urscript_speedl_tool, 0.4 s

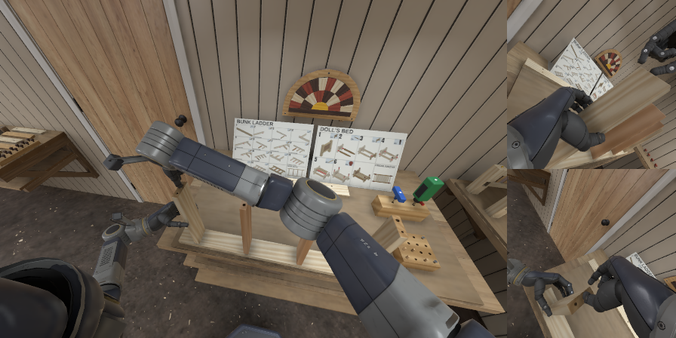R -225 410 378, -2 100 -1, -34 0 94, 6, tips 15 33 124, 15 64 125, 6 44 74, -9 40 65, -21 39 59. L -227 568 357, 98 0 -20, -20 4 -98, 57, tips 17 -12 125, 22 -84 125, 5 -84 125, -12 -83 122, -27 -79 109. Base. Head 10 44. Camera 1576, 0 69 72, 100 0 0

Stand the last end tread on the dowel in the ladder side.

speedl(in_tool([0.001, 0.000, -0.004, 0.00, 0.00, 0.00]), a=5) # right
rq_move(196) # right
set_thumb([-0.001, -0.028, 0.000]) # right
set_index([-0.002, 0.017, 0.000]) # right
set_middle([0.000, 0.000, 0.000]) # right
set_ring([0.000, 0.000, 0.000]) # right
set_little([0.000, 0.000, 0.000]) # right
speedl(in_tool([-0.004, 0.000, 0.002, 0.00, 0.00, -0.01]), a=5) # left
rq_move(143) # left
set_thumb([-0.005, 0.060, 0.042]) # left
set_index([0.001, -0.038, 0.014]) # left
set_middle([0.000, -0.026, 0.009]) # left
set_ring([0.000, -0.010, 0.001]) # left
set_little([0.000, 0.000, 0.000]) # left
set_base([0.000, 0.000, 0.000])
set_head([0.00, 0.00])
